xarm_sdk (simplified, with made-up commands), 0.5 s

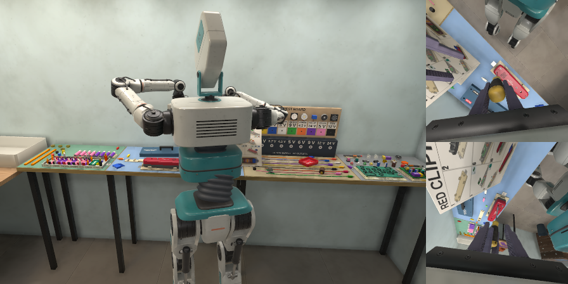R 389 -18 254, 0 68 -73, -100 0 0, 44. L 394 96 223, -1 0 -100, -61 79 1, 35. Base. Camera -1049 264 712, 91 -23 -35, -24 -97 2
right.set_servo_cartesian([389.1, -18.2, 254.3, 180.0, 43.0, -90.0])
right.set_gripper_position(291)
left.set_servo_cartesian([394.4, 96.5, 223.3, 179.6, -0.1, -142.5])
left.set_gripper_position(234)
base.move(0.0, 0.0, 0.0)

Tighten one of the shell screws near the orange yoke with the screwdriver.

right.set_servo_cartesian([390.0, -18.2, 254.2, 180.0, 42.9, -90.1])
left.set_servo_cartesian([396.1, 92.6, 218.3, 180.0, 0.3, -187.9])
left.set_gripper_position(9)
